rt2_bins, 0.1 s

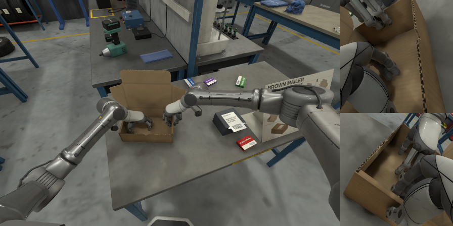R 606 20 62, 0 1 -100, -6 100 1, 7, tips 17 38 134, 26 62 135, 6 60 133, -11 47 60. L 585 189 18, 1 -1 -100, -40 92 -1, 71, tips 11 -7 134, 25 -94 135, 6 -94 135, -11 -45 64. Base. Head 3 49. Camera 132 4 697, 65 4 -76, 6 -100 0

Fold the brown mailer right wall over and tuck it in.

0 128 128 129 131 128 128 255 128 128 128 128 128 128 128 128 128 128 128 128 128 128 128 128 128 128 82 128 128 128 128 128 128 128 128 128 128 128 128 128 128 128 128 128
